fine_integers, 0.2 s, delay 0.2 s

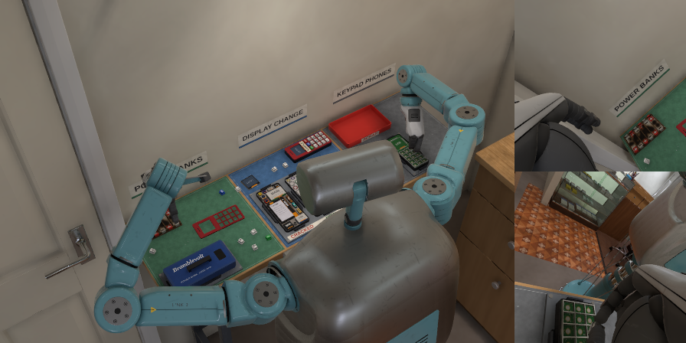R 396 -507 52, -4 0 -100, -82 58 3, 0, tips 17 35 106, 19 56 108, 6 45 63. L 413 299 324, 0 0 -100, -100 0 0, 96, tips 15 12 123, 21 -106 124, 4 -106 125. Base. Camera -590 612 1551, 58 -33 -74, -53 -84 -4
39588,-50692,5168,14309,-27600,-297,0,1744,3538,10612,1885,5585,10813,614,4489,6251,41296,29925,32398,-22217,22209,-3,9600,1522,1197,12311,2117,-10566,12424,410,-10620,12529,0,0,0

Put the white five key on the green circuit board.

39423,-50604,5102,18524,-24936,-234,0,1778,4012,10365,1918,5159,10553,615,4491,6241,41308,29939,32345,-22218,22207,-4,9600,1522,1197,12311,2117,-10566,12424,410,-10620,12529,3,-4,1
